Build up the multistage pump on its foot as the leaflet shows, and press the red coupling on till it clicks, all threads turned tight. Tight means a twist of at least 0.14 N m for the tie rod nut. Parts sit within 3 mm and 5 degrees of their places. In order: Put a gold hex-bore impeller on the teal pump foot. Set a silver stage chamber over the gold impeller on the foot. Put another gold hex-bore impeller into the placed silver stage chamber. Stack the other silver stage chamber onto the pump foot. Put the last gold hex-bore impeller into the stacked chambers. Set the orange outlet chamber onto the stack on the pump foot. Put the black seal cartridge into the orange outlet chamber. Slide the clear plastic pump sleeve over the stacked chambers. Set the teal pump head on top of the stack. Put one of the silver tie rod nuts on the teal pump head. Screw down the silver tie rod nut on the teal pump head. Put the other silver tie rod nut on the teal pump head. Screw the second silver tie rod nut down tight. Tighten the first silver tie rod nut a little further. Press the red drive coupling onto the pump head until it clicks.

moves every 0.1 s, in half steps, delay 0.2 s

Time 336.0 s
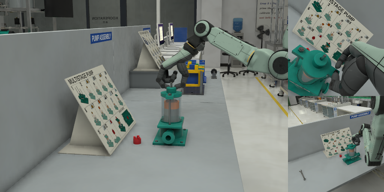C512 R528568608500600499402500518005t522539629i524574631m508552589r487548579e619537553

R500500500500496500500t500499500i499501500
R500502500500488500500
R500502500500480500500
R501502498500476500500
R501500498500478500500
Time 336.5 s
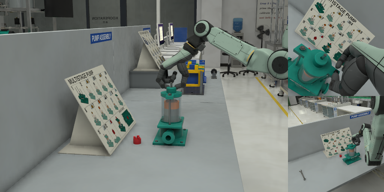C512 R528568608500600500400500510006t522538629i524575631m508552590r487549580e618537554

R500500500500486500500
R502500501500492500500
hold
hold
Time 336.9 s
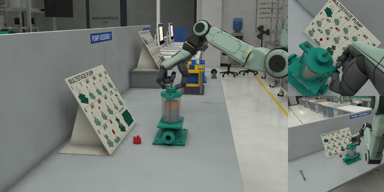C512 R528568608500600500400500498006t522538629i524575631m508552590r487549580e617536556

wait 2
R497500501
Rt500504500i500496500
Rt500505500i500495500
Rt500505500i501495500
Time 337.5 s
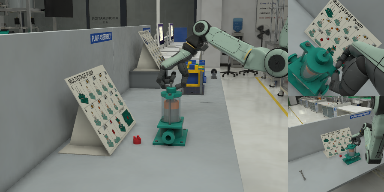C512 R528568608500600500400500497006t522538629i524575631m508552590r487549580e617536557

Rt500499500i501495500
Ri500495500
Rt501503498i501496498
R500502500m500500498r500500498
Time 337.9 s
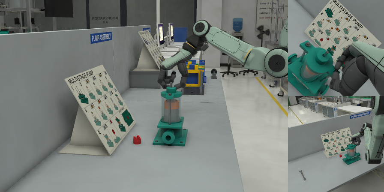C512 R528568608500600500400500497001t522540629i524568631m508552590r487549580e617536557

Rt501505498i501496498
R500500500500502500500t500505498m500500497r500500497
Rt500506498i500495498
Ri501494497m500500498r500500498
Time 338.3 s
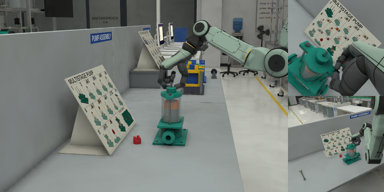C512 R528568608500600500400500498000t522541629i525568631m508552588r487549578e617536557

R500502500500502500500t501507497m500500498
hold
R500502500500502500500t501508496i501493496r500501499
R500502500500502500500
